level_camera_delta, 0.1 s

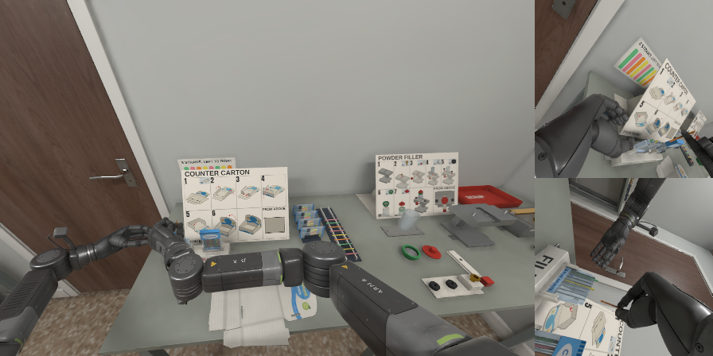R -286 435 393, -6 24 97, -99 -16 -2, 0, tips 15 37 125, 17 50 125, 7 44 69, -10 41 61, -22 40 55. L -410 508 409, 98 18 10, 13 -14 -98, 30, tips 15 -24 125, 21 -69 126, 4 -69 125, -12 -70 122, -27 -72 109. Base. Camera 1439, 0 54 84, 100 -1 0

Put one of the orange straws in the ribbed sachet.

R479513498505499494500t501506498i501499499m500500500r500499500l500500500 L500500500500500500499t500500500i500501500m500500500r500500500l500501500 B500500500
